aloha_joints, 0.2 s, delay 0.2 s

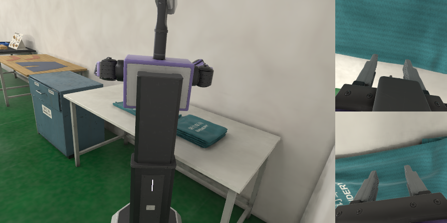R joints 92 13 56 62 -51 -73 -71, 592 -96 82, 0 0 -100, -70 -72 0, 57. L joints 78 24 79 95 -77 -91 56, 459 37 83, 1 1 -100, -71 -71 -2, 57. Torso joints 830. Base. Camera -1050 68 696, 92 -11 -38, -9 -99 9
[1.357, 0.411, 1.382, 1.656, -1.340, -1.586, 0.981, 0.60, 1.608, 0.220, 0.978, 1.090, -0.882, -1.268, -1.245, 0.60, 0.830, 0.000, 0.000, 0.000]

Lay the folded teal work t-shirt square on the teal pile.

[1.318, 0.450, 1.383, 1.561, -1.366, -1.524, 0.832, 0.60, 1.473, 0.032, 1.008, 0.738, -0.827, -1.323, -1.349, 0.60, 0.830, 0.000, 0.000, 0.000]
